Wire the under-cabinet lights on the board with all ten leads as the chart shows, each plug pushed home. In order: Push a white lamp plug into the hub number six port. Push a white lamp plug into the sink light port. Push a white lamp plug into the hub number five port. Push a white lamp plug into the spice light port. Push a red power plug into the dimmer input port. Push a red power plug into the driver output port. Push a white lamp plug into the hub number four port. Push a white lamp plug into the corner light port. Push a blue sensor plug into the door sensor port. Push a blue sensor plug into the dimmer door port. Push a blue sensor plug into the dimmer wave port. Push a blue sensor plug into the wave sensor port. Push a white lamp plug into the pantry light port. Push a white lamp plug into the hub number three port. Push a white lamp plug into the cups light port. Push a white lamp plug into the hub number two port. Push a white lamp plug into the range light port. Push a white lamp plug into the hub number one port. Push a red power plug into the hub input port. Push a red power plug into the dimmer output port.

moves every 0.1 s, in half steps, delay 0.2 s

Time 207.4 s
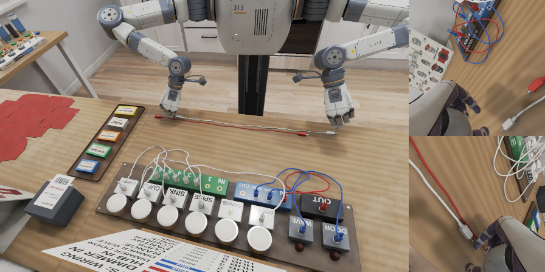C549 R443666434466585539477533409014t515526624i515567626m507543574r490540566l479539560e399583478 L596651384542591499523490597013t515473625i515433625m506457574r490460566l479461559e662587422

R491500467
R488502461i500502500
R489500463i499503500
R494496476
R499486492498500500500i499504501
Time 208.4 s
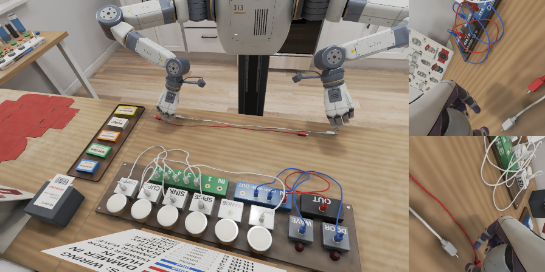C549 R443660425465587535476528407014t515526624i515567625m507543574r490540566l479539560e400581474 L596651384542591499523490597013t515473625i515433625m506457574r490460566l479461559e662587422

hold
hold
hold
hold
R504510502501500508500 L498510502495500492500
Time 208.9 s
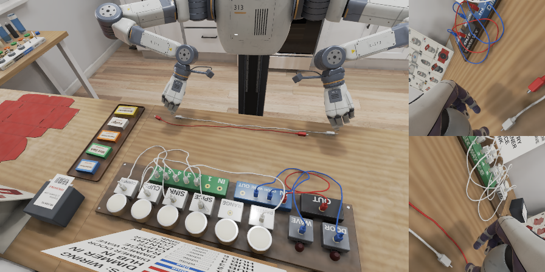C549 R449652422462590521476512404014t515526624i515567625m507543574r490540566l479539560e402579470 L596651384542591499523490597013t515473625i515433625m506457574r490460566l479461559e662587422

R507520505500500518500 L499520506493502485500
R509530511498498526500 L497532510488502475500
R509536513499498532500 L497536512485502471500
R511538515499498534500 L495540516485502469500
R511538513497498534500 L495540516485502471500e443536445
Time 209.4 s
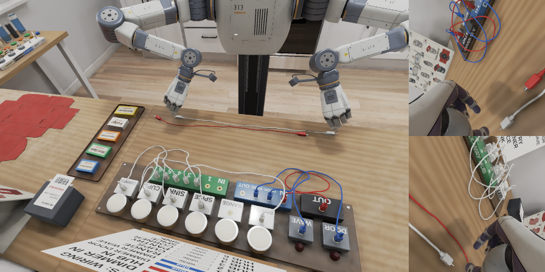C549 R450655423454586521475510404014t515526624i515567625m507543574r490540566l479539560e405581463 L596654384550587495523493597013t515473625i515433625m506457574r490460566l479461559e659589418

R513534513497498530500e555538421 L497536514485502473500e441534451
R511532511499498528500e557522422 L497534512486502475500
R507534507500498518500e547512441 L499534508490502483500
R502534504 L500536504
R500528502 L502528502
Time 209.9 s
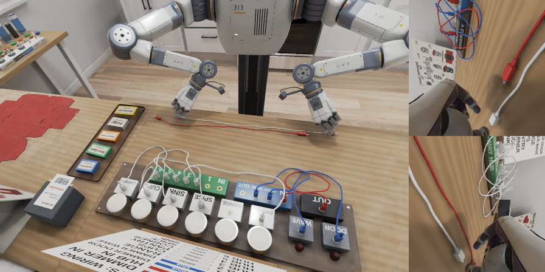C549 R452663427432571518475501403014t515526624i515567625m507543574r490540566l479539560e419589441 L596663388569570484524500597013t515473625i515433625m506457574r490460566l479461559e644599404

R500520502 L500520502
R500514500 L498512500
L500508498
R500504498
hold
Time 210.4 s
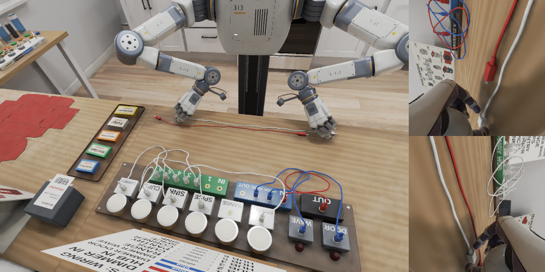C549 R452668427430569518475500403014t515526624i515567625m507543574r490540566l479539560e420592440 L596668388570569483524500597013t515473625i515433625m506457574r490460566l479461559e643602404

L500502502
Rt501504500i501495500 Lt500494500i500504500
hold
Ri501494500 L500500500i500505500
Rt500504500i501493499 Lt500495500i500505500
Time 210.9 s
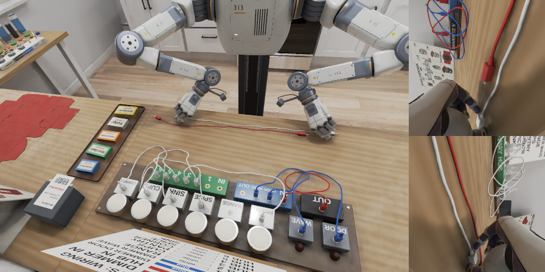C549 R452669427430570518475500403012t515528624i515566626m507543574r490540566l479539560e420592440 L596669388570569483524500597010t514471625i515434625m506457574r490460566l479461559e643602404

Ri501493499 Lt501495500i501505500
Rt500503500i501493499 Lt501495500i501506500
Rt500504500i501495500 Lt501494500i501506500
Ri501494500 Lt501496498i501505498
Rt500499500i500496500 Lt501489496i502511496m500500498r500500498l500499498
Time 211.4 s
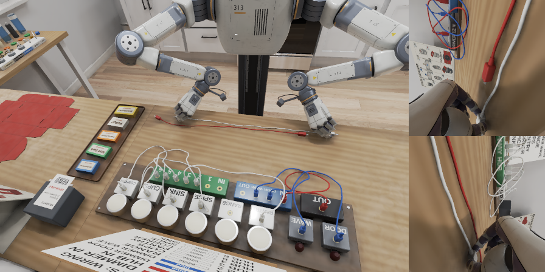C549 R452668426430570518475500403004t515533624i516560626m507543574r490540566l479539560e420592440 L596668388570569483524500597002t515465625i516439626m506457574r490460566l479461559e643602404

Rt501506498i502491497r500500499l500500499 Lt502483493i503518493m500500497r500500497l501500497
Rt502514496i503485494m500500497r500500497l500500497 Lt501487495i502513495m500500497l501500497
Rt502519493i504481491l501500497 Lt501486495i502515494m500500497r500500497l501499497
Rt502517494i503482492m500500497r500500497 Lt500492498i501510497m500500497r500500497l501500497
Rt502517494i503480492m500500497r500500497l501501497 Lt500492498i501508498m500500497r500500497l500500498
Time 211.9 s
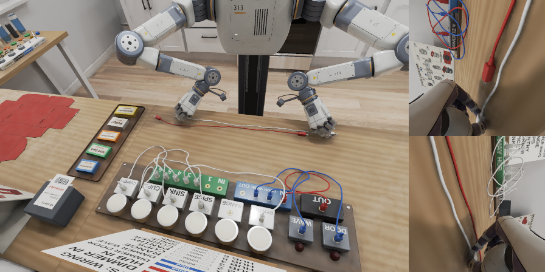C549 R452668426430569518475500403000t515535624i517558626m507543572r490540563l479539558e420592440 L596669388570569483524500597000t515463624i516441625m506456571r490460562l479461556e643602404

Rm500500497 Lt501492498m500500497r500500497l500500498
Rt502515495i503482494m500500497r500500497l500500498 Lt502489497i502510497m500500497l500499498
Rt502517494i503480492m500500497r500501497l500500498 Lt501491497i501508497m500500497r500499498
Rm500500497l500500498 Lm500500497l500499499
Rm500500497r500501498l500501498 Lm500500497r499499499l500499499
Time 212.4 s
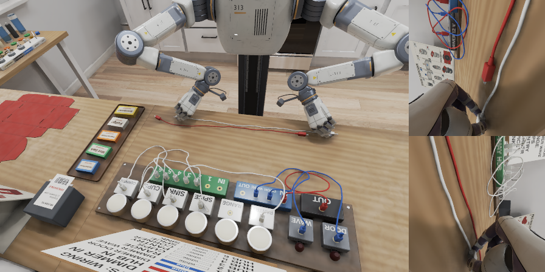C549 R452668427430569518475500403000t515535624i517557626m507544567r490540559l479540554e420592440 L596668388570569483524500597000t515464624i516440626m506456566r491460558l479460553e643602404

Rt503517494m500500497r500501498l500501498 Lm500499498r499499499
Lt501492498l500499499
Rm500501499r499501499l500501499 Lr500499499
hold
hold
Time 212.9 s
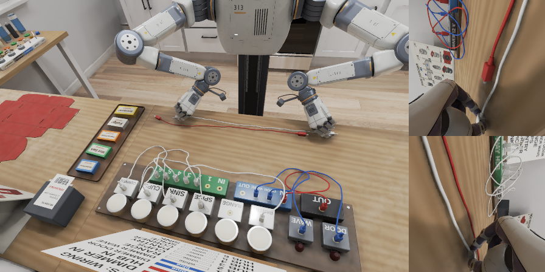C549 R451667426430569517475499403000t513536624i521556626m507544563r490542556l478541551e420592440 L596669388570569483524500597001t515464624i516440625m506455563r490459557l479459551e643602404

Rt502509497i499490496
Rt500501500i500500501m500499500r501500500
Rt500498500i500502500
Rt500497500i501505500
Rt500497500
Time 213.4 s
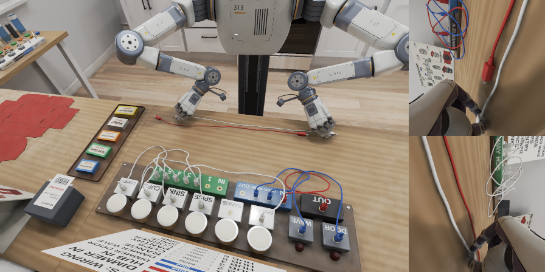C549 R452668426430569517475499403002t513533624i520557626m507544563r490542556l478542551e420592440 L596669388570569483524500597001t515464624i516440625m506455563r490458556l478458551e643602404

hold
Rt500499500i502504501
Rt501501499i503505501
Ri502505501
Rt500501500i502506502
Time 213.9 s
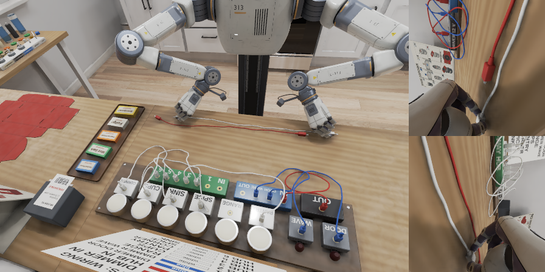C549 R452668427430569518475499403006t513530624i520559625m507544563r491542556l478542551e420592440 L596669388570569483524500597001t515464625i516440625m506455563r490458556l478458551e643602404

Ri503506502
hold
Rt502504501i496499501m499500511r499498510l501497508
Ri496498500
Rt502503500i497497500
Rt501507498i500495498r500500501
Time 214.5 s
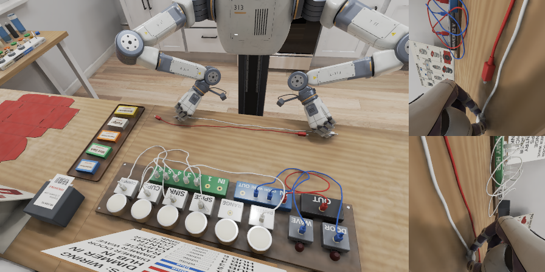C549 R452668427430569518475500403003t514533625i517558626m506543572r490540564l479539557e420592440 L596669388570569483524500597001t515464625i516440625m506455563r490458556l478458551e643602404

Rt501514495i502489495m500500497r500501497l500501498
Rt501519493i503483493r500500497l501500497
Rr500500497l501500497
Rm500500497r500500497l501501498
Rt502516494i502482493m500500497l500500498
